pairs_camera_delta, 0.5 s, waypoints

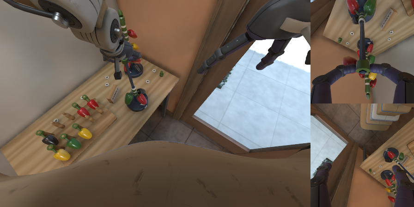R 186 -87 269, -1 31 95, -100 8 -4, 126, tips 0 -75 146, 0 74 147. L -117 -170 440, -4 -11 99, -99 10 -3, 22, tips 0 21 129, 0 -18 131. Base. Camera 1436, 0 -45 -89

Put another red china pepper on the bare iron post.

R: position x=+0 y=+0 z=+0 rotation rx=+0.0 ry=+0.1 rz=+0.0 thumb thumb_x=+0 thumb_y=+0 thumb_z=+0 index index_x=+0 index_y=+0 index_z=+0 | L: position x=+0 y=+51 z=+102 grip=-15 thumb thumb_x=+0 thumb_y=-10 thumb_z=-4 index index_x=+0 index_y=+16 index_z=-9 | base forward=+0 left=+0 turn_left=+0.0
